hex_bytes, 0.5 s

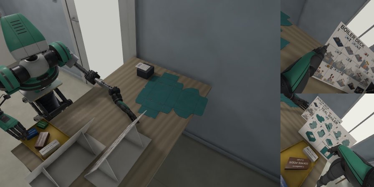R -685 912 661, 8 100 -5, 91 -9 -41, 96, tips 15 -12 123, 21 104 125, 4 107 125, -13 107 122, -27 102 104. L -132 992 803, -23 31 -92, -97 -15 19, 30, tips 56 -104 74, 26 -144 96, 4 -153 102, -18 -145 97, -39 -121 88. Base. Camera 1931, -1 69 73, 100 1 0

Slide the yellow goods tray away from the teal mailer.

8008008008008008000118008008008008008008008008008008008008008008008BE8BFA8F800800800B0F80080080080A80F80E800800800800800800800800800800800800
